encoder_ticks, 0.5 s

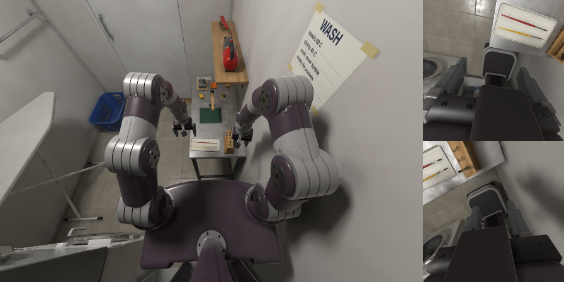R joints -6 10 48 99 -14 23 34, 383 -178 264, 2 -10 -100, -25 -96 9, 48. L joints -8 36 22 93 0 29 8, 465 130 249, 0 0 -100, 0 -100 0, 94. Torso joints 848. Camera 10 -3 947, 50 -2 -87, -4 -100 0
1982,2163,2590,3176,1885,2313,2431,48,1954,2462,2293,3110,2047,2376,2143,94,848

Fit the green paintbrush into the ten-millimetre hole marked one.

1867,2155,2726,3033,1636,2319,2975,42,1954,2461,2294,3111,2048,2375,2142,94,848
